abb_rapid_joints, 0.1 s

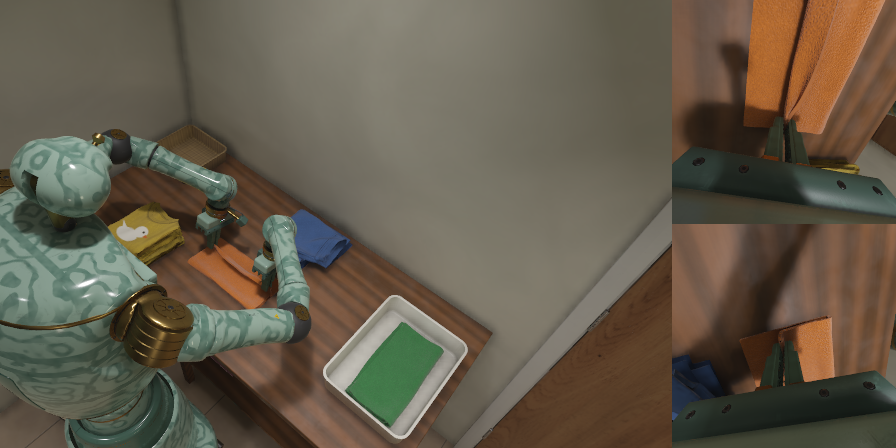R joints 61 25 -68 83 112 -124 6, 456 -139 36, -25 -1 -97, -97 -1 26, 4. L joints 84 19 -103 78 121 -92 -3, 459 88 36, -26 0 -97, -97 0 26, 5. Torso joints 319. Base. Camera -138 -698 1249, 57 34 -75, 61 -78 10
T_ROB_R: MoveAbsJ [61.4,25.0,-68.4,83.3,111.6,-123.6,5.5], vmax, fine, tool0;
T_ROB_R: g_MoveTo 4.2;
T_ROB_L: MoveAbsJ [83.9,18.7,-103.2,78.3,121.2,-92.4,-3.1], vmax, fine, tool0;
T_ROB_L: g_MoveTo 5.2;
Set_torso [319.4];
Set_base [0.0,0.0,0.0];

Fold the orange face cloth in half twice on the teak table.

T_ROB_R: MoveAbsJ [60.6,23.8,-66.7,81.1,110.9,-124.8,4.4], vmax, fine, tool0;
T_ROB_R: g_MoveTo 0.0;
T_ROB_L: MoveAbsJ [83.4,18.2,-103.0,76.7,121.6,-92.6,-4.2], vmax, fine, tool0;
T_ROB_L: g_MoveTo 0.0;
Set_base [-0.1,0.0,0.0];
